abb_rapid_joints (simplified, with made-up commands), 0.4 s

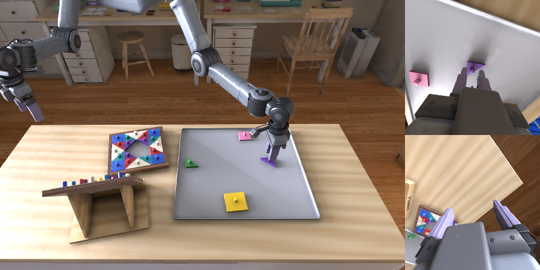R joints 35 -10 -20 74 11 -111 21, 581 -50 210, 0 0 -100, -16 -99 0, 94. L joints 13 27 63 60 18 -89 38, 240 761 52, 0 0 -100, 85 53 0, 27. Torso joints 644. Camera 952 838 788, -64 -34 -69, -45 89 -1
T_ROB_R: MoveAbsJ [35.2,-10.3,-20.2,73.9,10.8,-110.5,21.5], v10, fine, tool0;
T_ROB_R: g_MoveTo 94.0;
T_ROB_L: MoveAbsJ [13.0,26.7,63.5,59.8,17.6,-88.9,38.0], v10, fine, tool0;
T_ROB_L: g_MoveTo 26.7;
Set_torso [643.9];

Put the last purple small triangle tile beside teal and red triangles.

T_ROB_L: MoveAbsJ [13.8,27.0,64.2,55.7,17.0,-85.3,38.0], v50, fine, tool0;
T_ROB_L: g_MoveTo 0.0;
